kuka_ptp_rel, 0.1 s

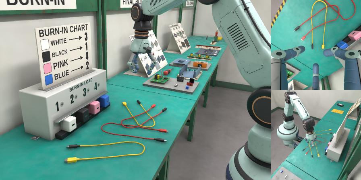R joints 50 22 83 10 67 -44, 348 -395 961, 1 0 -100, 99 -17 1, 52, tips 0 -42 144, 26 15 133, -26 15 133. Torso joints 155. Base. Camera 351 603 1254, 1 -93 -36, -100 -2 3

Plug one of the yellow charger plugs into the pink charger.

PTP_REL {A1 -0.84, A2 2.11, A3 -1.33, A4 -0.56, A5 -0.94, A6 9.29}
GRIP(41.1)
SET_thumb({thumb_x 0.0, thumb_y 4.3, thumb_z -2.5})
SET_index({index_x -3.4, index_y -1.4, index_z 0.2})
SET_middle({middle_x 3.4, middle_y -1.4, middle_z 0.2})
